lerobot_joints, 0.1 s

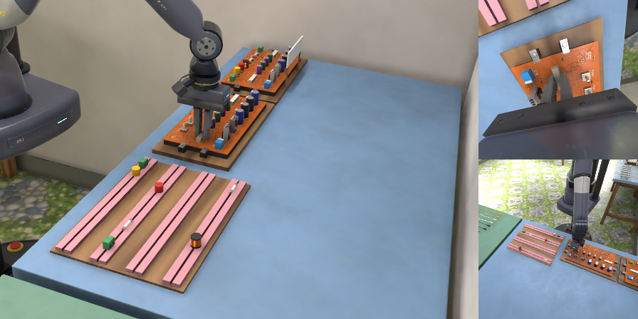R joints -34 49 87 0 44 -67, 448 262 37, 0 -1 -100, -98 -20 0, 10. Torso joints 514. Base. Camera 1107 -740 696, -41 75 -52, 85 52 6
{"j1.pos": -34.1, "j2.pos": 49.3, "j3.pos": 86.8, "j4.pos": -0.1, "j5.pos": 44.2, "j6.pos": -67.2, "grip.pos": 9, "t1.pos": 514.1, "forward.pos": 0.0, "left.pos": 0.0, "turn_left.pos": 0.0}

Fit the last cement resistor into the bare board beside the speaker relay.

{"j1.pos": -34.1, "j2.pos": 49.2, "j3.pos": 86.8, "j4.pos": -0.2, "j5.pos": 44.4, "j6.pos": -67.1, "grip.pos": 21, "t1.pos": 514.4, "forward.pos": 0.0, "left.pos": 0.0, "turn_left.pos": 0.0}
